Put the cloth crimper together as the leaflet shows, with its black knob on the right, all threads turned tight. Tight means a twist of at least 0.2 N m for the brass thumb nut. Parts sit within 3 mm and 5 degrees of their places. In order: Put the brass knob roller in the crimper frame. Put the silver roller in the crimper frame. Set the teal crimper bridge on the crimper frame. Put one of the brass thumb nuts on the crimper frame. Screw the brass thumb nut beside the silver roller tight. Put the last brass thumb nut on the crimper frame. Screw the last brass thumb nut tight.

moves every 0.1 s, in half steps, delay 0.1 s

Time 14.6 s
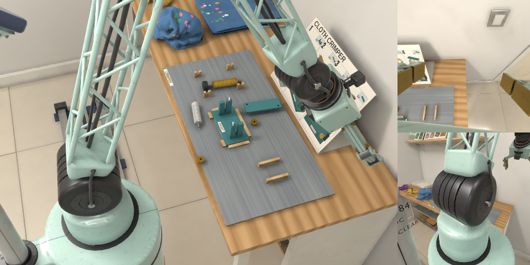C551 R610734441562576519519509402176e490574411

hold
B501500499
B503500497
B506500493
B510500489
B514500485
B518500481
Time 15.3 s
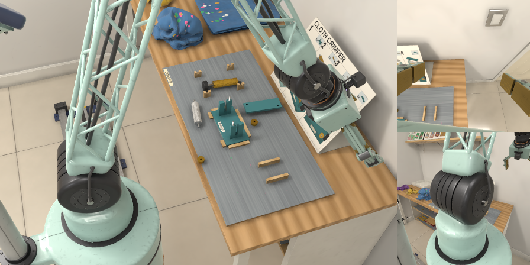C551 R610734440563576517517509402176e489574412

B521500478
B525501475
B528502471
B532502468
B536502465
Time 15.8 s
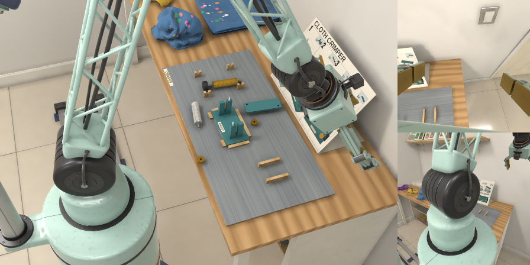C551 R609734437564576512508509401176e487574419

B540504462
B543506459
B547508455
B551510453
B554513450
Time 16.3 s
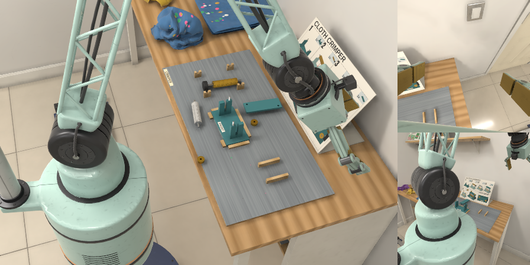C551 R604734433565576502492509401176e480574436

B557515449
B560518446
B562521444
B564525443
B565529441
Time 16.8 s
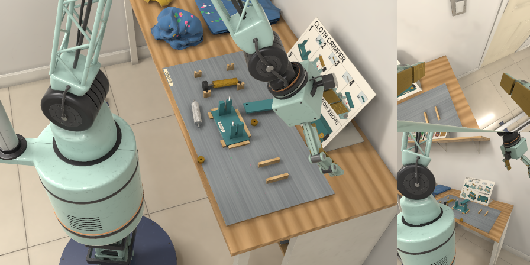C551 R593734431564576491475509404176e472574453

B566533440
B567536438
B567539438
B566543437
B564547437
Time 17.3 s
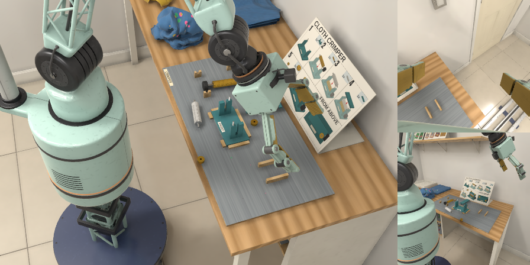C551 R571734432561576477455509411176e459574479

B563550436
B561553436
B558556436
B554557437
B551559437
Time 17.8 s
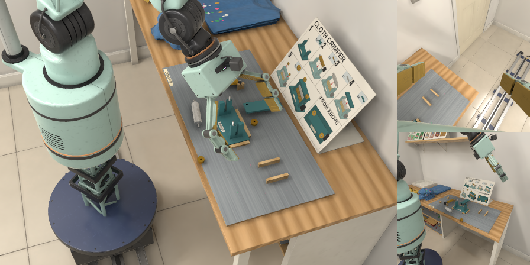C551 R539734437554576464436509424176e442574508

B547560438
B544560439
B539559441
B535559442
B531558444
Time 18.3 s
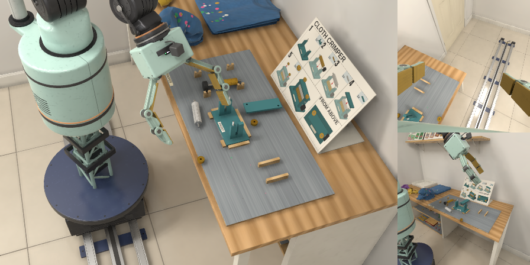C551 R503734445545576453421509439176e423574536

B527557445
B524554447
B521551449
B517549453
B514546456
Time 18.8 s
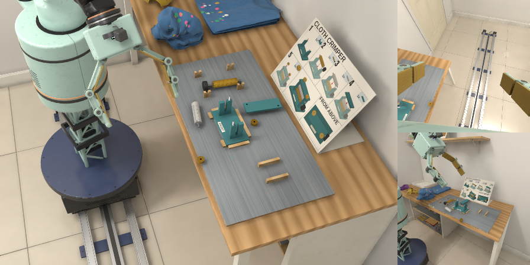C551 R467734455535576445411509455176e407574560

B512543458
B509539460
B507536463
B506532466
B505529470
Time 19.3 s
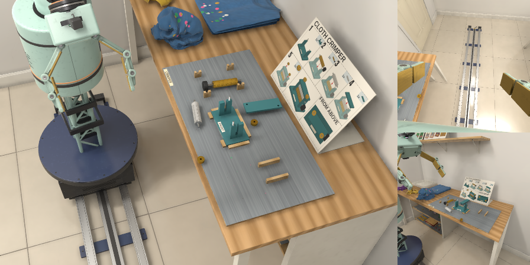C551 R438734463527576441406509468176e394574577

B503525474
B502521477
B502518480
B501515484
B500511488
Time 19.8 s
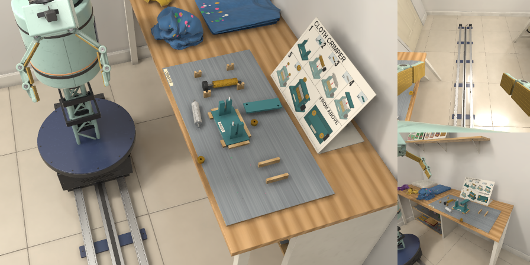C551 R421734469522576439403509477176e386574587

B501507492
B501504495
hold
hold
hold
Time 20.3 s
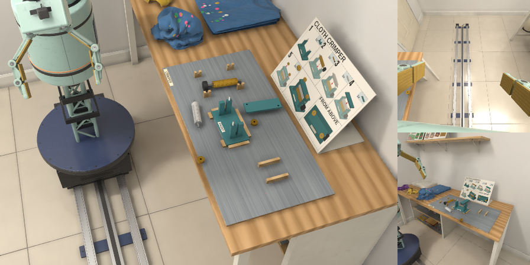C551 R416734471520576438403509479176e384574590

hold
hold
R512504511500498500500
R525508524503496501500
R548514546507494500500
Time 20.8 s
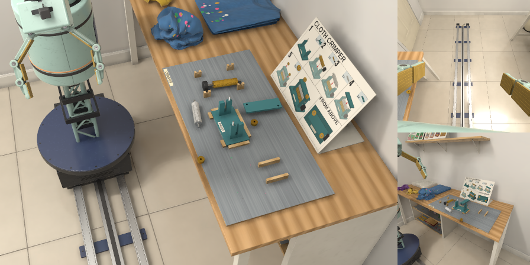C551 R418734472520576439403509478176e384574590

R567520564511492498500
R584528580517494497500
R592532589521496496500
R596536591524500497500
R591538587523500499500
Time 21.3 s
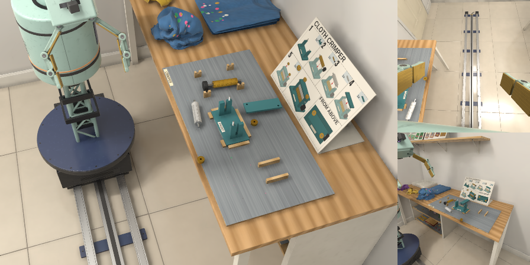C551 R436739489523583449404512476176e389573595

R567534564517500501500
R543528539510500501500
R528522525
R526520522503500501500
R522516519503500501500
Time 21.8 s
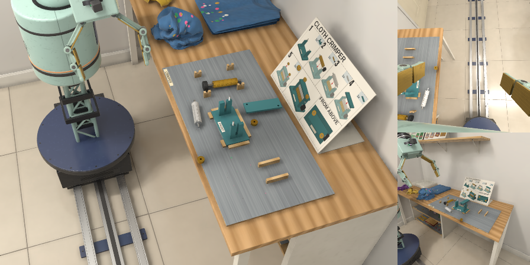C551 R447743500522588457403514479176e395573596

R518512517
R518510517501500502500
R515510516
R517510515501502502500
R515510516
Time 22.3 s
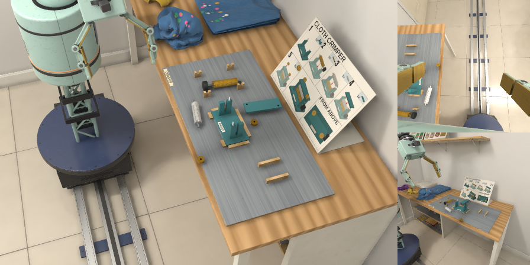C551 R451746504521589460403514479176e397574596

R514508515501500502500
R511508514503500501500
R524514523504500502500
R549524547506502506500
R572536568508502509500
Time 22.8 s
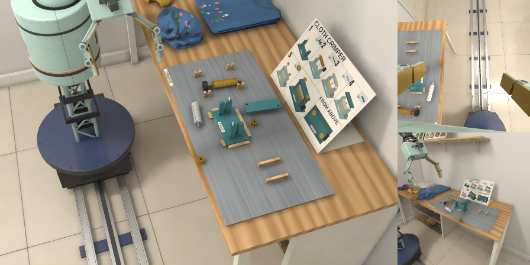C551 R456748509519590461403512480176e400574596

R579540576507502512500
R574542576506502513500
R573544574503502512500
R572544573499500510500
R569542568496500509500
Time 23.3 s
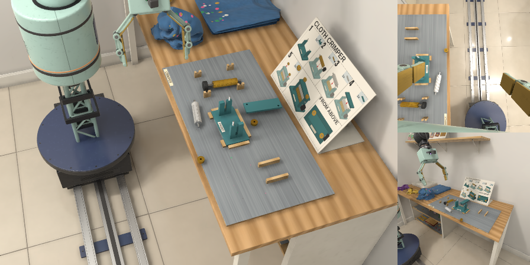C551 R475757527507593463401501484176e418578597

R567544569494498509500
R570546569491498508500
R569548568490498506500
R571550567487498506500
R573554567485498502500
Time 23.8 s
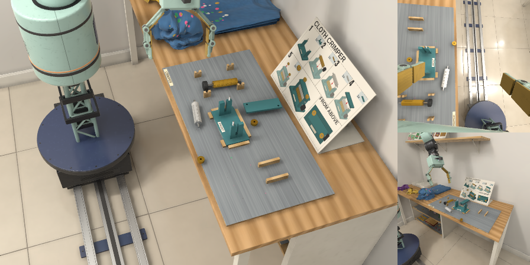C551 R492769545499589455402491484176e443586603

R574556572481498500500
R574560572479496497500
R577564572479494492500
R577570572479492490500
R573572570480492487500
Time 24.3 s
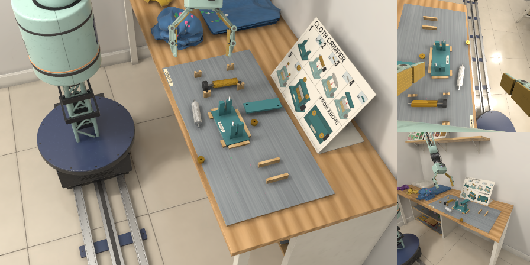C551 R512784563501580439402489484176e473602618

R572576568481492486500
R568576563487490487500
R559568555492490491500
R546556542497490495500
R529538527
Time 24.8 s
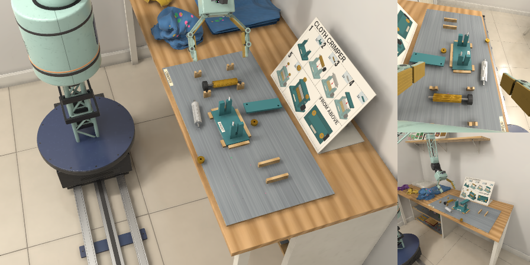C551 R528803579511570430402495480176e498625637

R516522514503494498500
R506510506
R501504502
R500500500
hold
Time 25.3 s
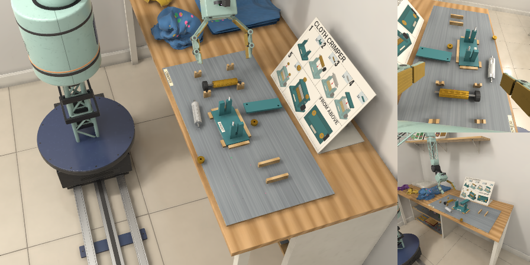C551 R531807582514570430403496477176e502631640

R500498500500500500500
R500500500
R500508500
R500520500
R499544503
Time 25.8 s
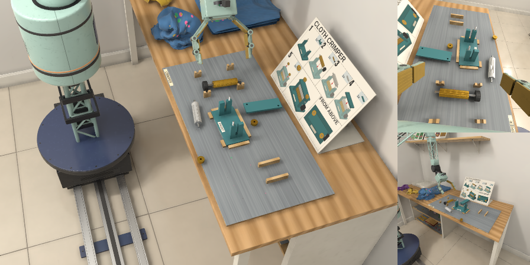C551 R531809582514571430403496477176e503632640

R501568509500498500500
R500586512500496500500
R500592514
R499586510
R500574504502498499500
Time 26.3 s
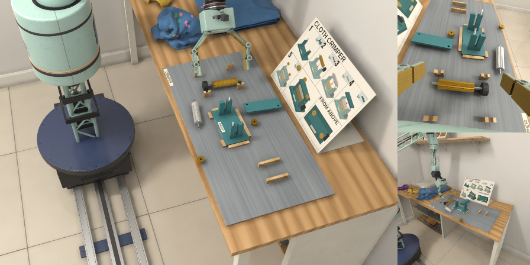C551 R531827584514570430403495476176e513647643

R498556501
R498540501
R501524502
R500514500
R502508499
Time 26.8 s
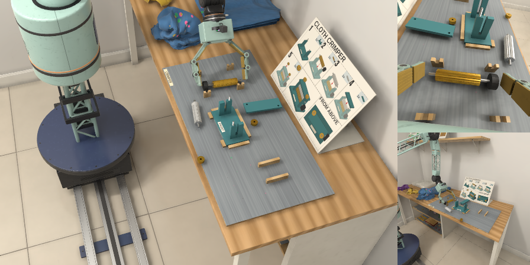C551 R531839585515570430403496475176e521661644

hold
hold
hold
R500500500500500500460
R500500500500500500460
R500500500500500500460
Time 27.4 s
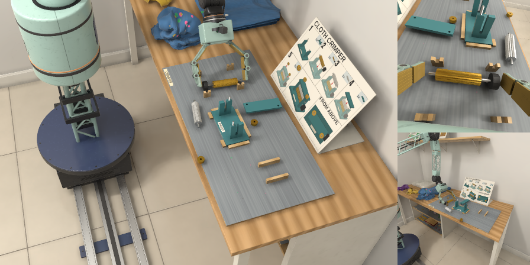C551 R532839585515571431403496475176e521662643

R500498500500500500460
R500500500500500500460
R500500500500500500490
R500500500500500500490
R500500500500500500490
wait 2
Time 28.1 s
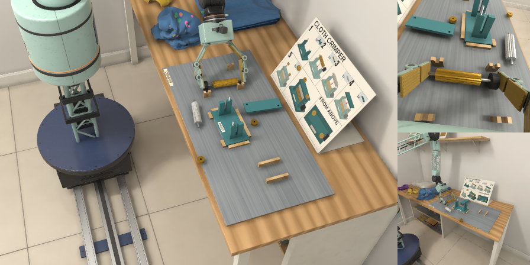C551 R532839585515571431403496475157e521662643

hold
hold
hold
hold
hold
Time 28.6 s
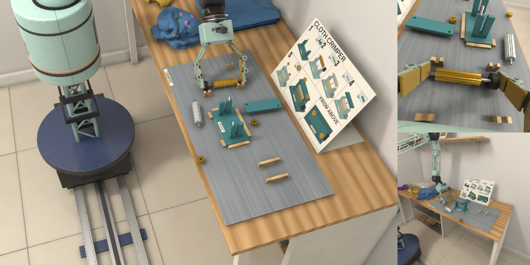C551 R532839585515571431403496475157e521662643

R500492500
R500482500
R500458500500504500500
R499436498500510500500
R499426498498524501500
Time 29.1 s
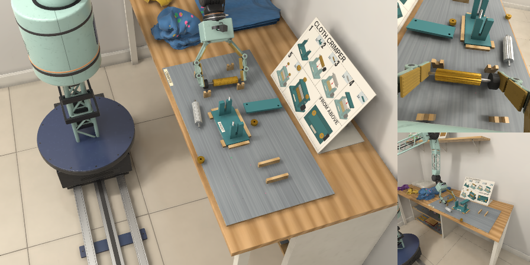C551 R532836585515570431403496475157e519658643

R501430497498536501500
R501442497497546499500
R500448496497552499500
R500454496496554500500
R500456496496556500500
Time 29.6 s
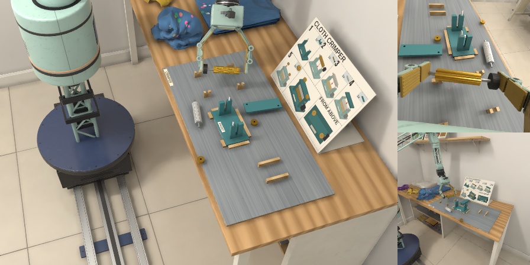C551 R531819584493570429400497507157e512645642

R500454493496562500500
R499450491496570500500
R500448488497576502500
R499446487497580502500
R499442484497584502500
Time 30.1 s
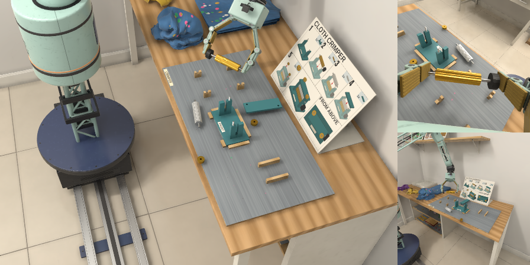C551 R531807582454568444421497561157e513646632

R499440479497588502500
R501440476498592504500
R500442469499594506500
R501444464500596507500
R502444458500596507500
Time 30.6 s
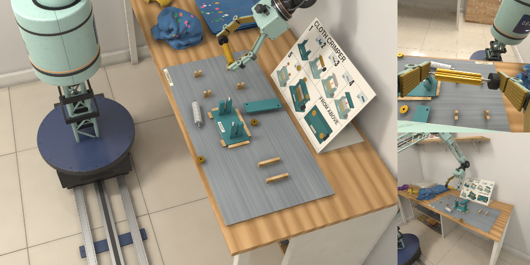C551 R532792578426567492487498599157e512652604

R503450453502596506500
R505458447503596505500
R505468440503596505500
R505480437503596505500
R507492436504596502500
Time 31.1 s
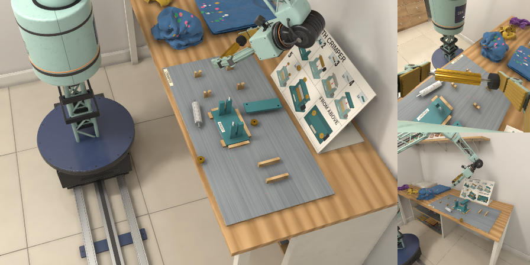C551 R533780566442564550564499576157e500653568

R508506434503596501500
R508516434503596501500
R507528436503594501500
R506536442502592499500
R504540450500588500500
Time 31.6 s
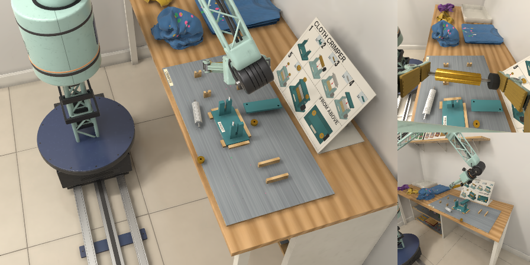C551 R536782551497560580600499504157e477648540

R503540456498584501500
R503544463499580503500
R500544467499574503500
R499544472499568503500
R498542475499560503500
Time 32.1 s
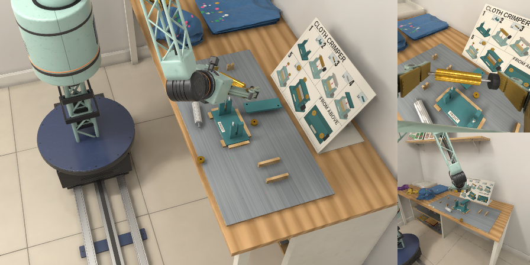C551 R538792540553557562577499436157e459640530

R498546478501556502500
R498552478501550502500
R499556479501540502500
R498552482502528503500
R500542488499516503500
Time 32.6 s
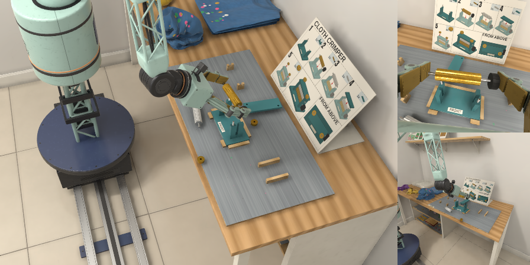C551 R539804533576556531538499408157e458642528

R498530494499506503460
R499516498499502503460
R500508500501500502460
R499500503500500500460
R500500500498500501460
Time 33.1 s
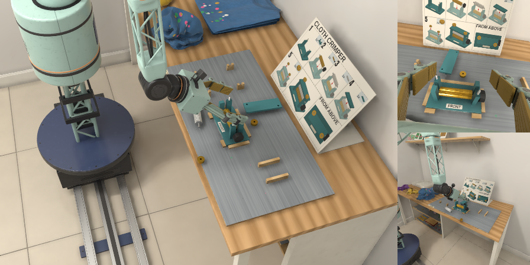C551 R539811531578557526532500405126e460646526

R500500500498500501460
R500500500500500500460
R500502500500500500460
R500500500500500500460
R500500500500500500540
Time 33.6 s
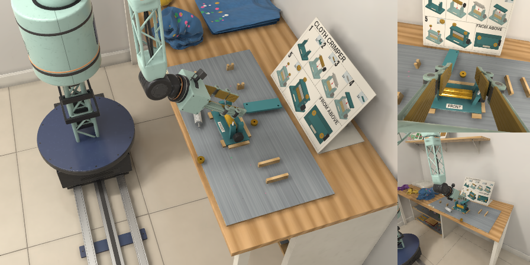C551 R539811531578557526532500405054e460646526

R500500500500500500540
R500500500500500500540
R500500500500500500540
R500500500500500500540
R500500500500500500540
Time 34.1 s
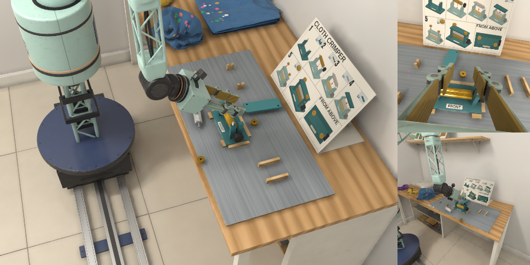C551 R539811531578557526532500405058e460646526

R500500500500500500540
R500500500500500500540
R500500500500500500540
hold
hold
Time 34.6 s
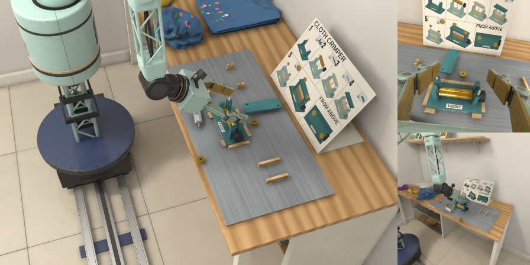C551 R539811531578557526532500405128e460646526

hold
hold
hold
R500500500500500500537
hold
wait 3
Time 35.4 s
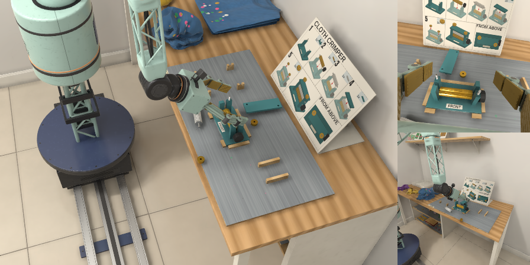C551 R539811531578557526532500405156e460646526

hold
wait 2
R500504500
R500512500
R500526500
R501544502
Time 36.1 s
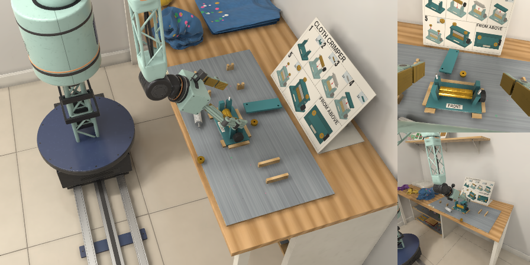C551 R539812531578557526532500405176e460647526

R501560502
R499570503
R500564500
R499554498
R500544500
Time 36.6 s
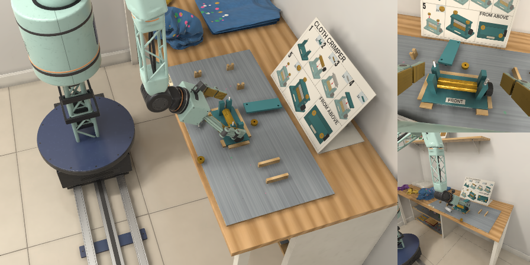C551 R539826532578557526532500405176e465661520

R498532501
R500522500
R500512500
R500506500
hold
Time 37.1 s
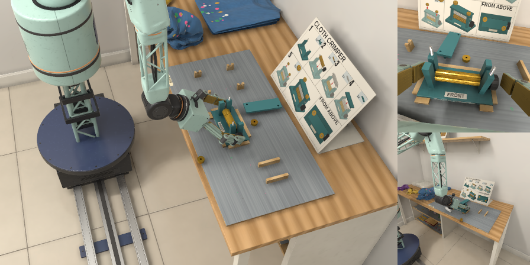C551 R539834531578557526532500405176e467668518

hold
R500500500500500500460
R500502500500500500460
R500502500500500500460
R500500500500500500460
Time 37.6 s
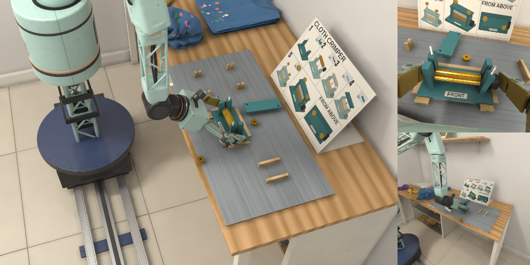C551 R539834532578557526532500405157e467668518

R500500500500500500490
R500500500500500500490
R500500500500500500490
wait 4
R500494500
R500488500
R500482500
R500482500
R500486500
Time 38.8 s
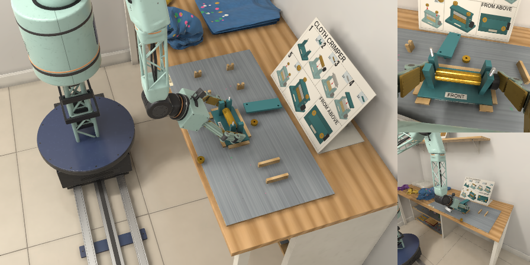C551 R539833532578557526532500405157e466667518

hold
R500504500
R500512500
R500516500
R500512500
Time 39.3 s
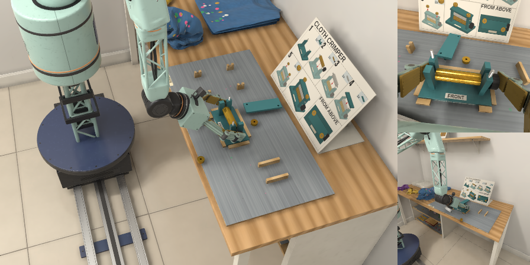C551 R539832532578557526532500405157e466666518

R500510500
R500506500
R500504500
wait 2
R500504500500500500519
hold
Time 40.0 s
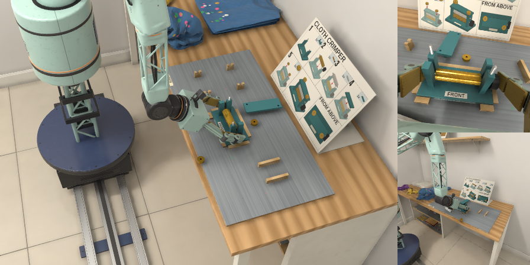C551 R539834532578557526532500405157e467669517

hold
hold
hold
hold
R497496499
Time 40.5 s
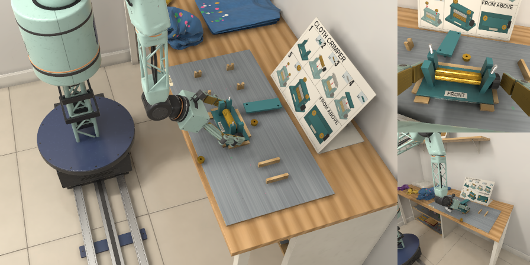C551 R539835531578557526532500405176e467669517

R489492498
R476482492
R460470485
R445458480
R434452478
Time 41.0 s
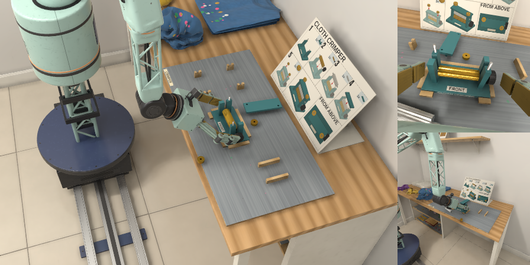C551 R533830529578557525531500405176e463665516

R441456481
R455466486
R474482493
hold
hold
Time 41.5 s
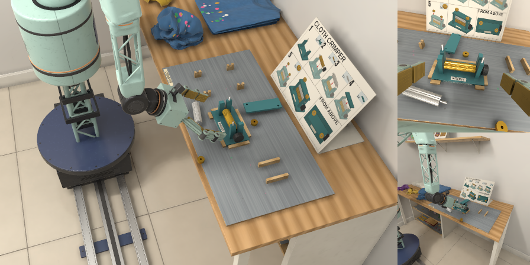C551 R521822526578557526531500405176e450656513

R502500499
hold
R496500505500500500484
R487502517500502500500
R473504536500506500500
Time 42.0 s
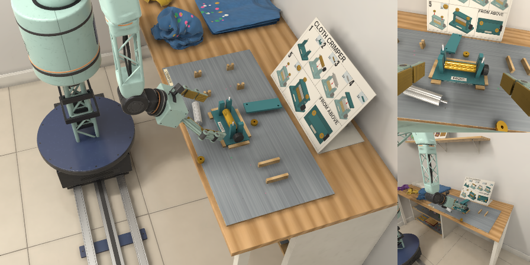C551 R521822526578557526532500405175e450656513

R459506555500514500500
R446512572500520500500
R439524583500522500500
R449542573501520502500
R470560545503512501500
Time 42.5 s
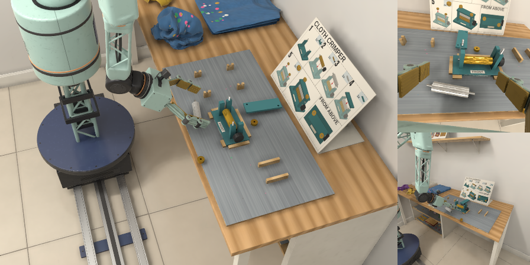C551 R509825542581558513517499401160e452659512

R488564519502504499500
R498552504
R498532501
R500518500
R500510500
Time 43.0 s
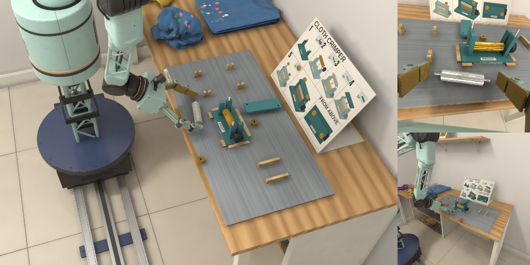C551 R506838546582557510513500401160e457677507

hold
hold
hold
R500500500501500502460
R500500500501500502460
